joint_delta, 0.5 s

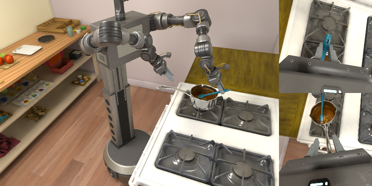R joints 121 12 -115 127 -42 -22 -26, 482 15 1263, 44 46 -77, 72 -69 0, 44. L joints 105 13 -123 78 -64 -13 1, 708 216 1173, 49 23 -84, 42 -91 0, 18. Torso joints 941. Base. Camera 1229 -836 1988, -63 50 -60, 66 75 -5

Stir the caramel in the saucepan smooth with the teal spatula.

L536490490640494331567496 B500500500
